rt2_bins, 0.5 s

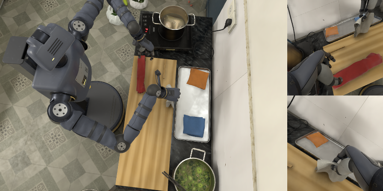R 621 -13 879, 8 19 -98, 99 6 9, 0, tips 14 37 125, 16 52 126, 6 45 63, -10 43 56, -22 41 51. L 439 228 847, -13 -34 -93, -99 1 13, 39, tips 15 -10 124, 15 -84 125, 6 -44 74, -10 -40 66, -21 -39 60. Base. Camera 473 -404 2007, -2 31 -95, 100 9 1

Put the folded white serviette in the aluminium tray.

0 149 128 117 128 128 128 254 128 128 128 128 128 128 128 128 128 128 128 128 128 128 128 128 128 128 128 128 128 151 128 128 128 128 128 128 128 128 128 128 128 128 128 128 128 128 128 128
